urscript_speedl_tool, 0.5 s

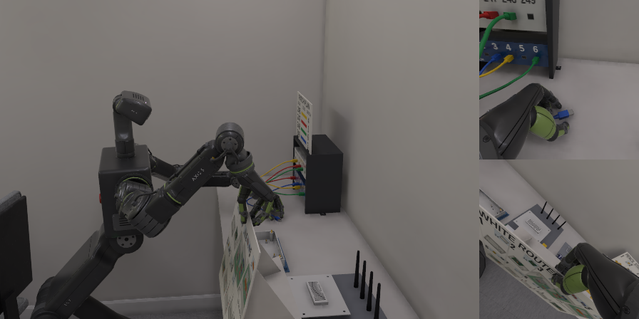R 15 531 1116, -27 96 -5, 94 27 20, 0, tips 15 36 124, 21 49 125, 4 48 124, -12 46 120, -28 48 109. L 140 890 1900, 28 79 -55, -89 -1 -46, 18, tips 15 -24 124, 16 -70 126, 6 -44 74, -10 -40 66, -21 -39 60. Base. Camera 905, -1 32 95, 100 2 0

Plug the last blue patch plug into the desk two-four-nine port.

speedl(in_tool([0.000, 0.000, 0.000, 0.00, 0.00, 0.00]), a=5) # right
rq_move(255) # right
set_thumb([0.000, 0.000, 0.000]) # right
set_index([0.000, 0.000, 0.000]) # right
set_middle([0.000, 0.000, 0.000]) # right
set_ring([0.000, 0.000, 0.000]) # right
set_little([0.000, 0.000, 0.000]) # right
speedl(in_tool([-0.003, -0.002, 0.002, 0.03, 0.01, -0.01]), a=5) # left
rq_move(210) # left
set_thumb([-0.002, -0.002, 0.000]) # left
set_index([-0.001, 0.003, 0.001]) # left
set_middle([0.000, 0.000, 0.000]) # left
set_ring([0.000, 0.000, 0.000]) # left
set_little([0.000, 0.000, 0.000]) # left
set_base([0.000, 0.000, 0.000])
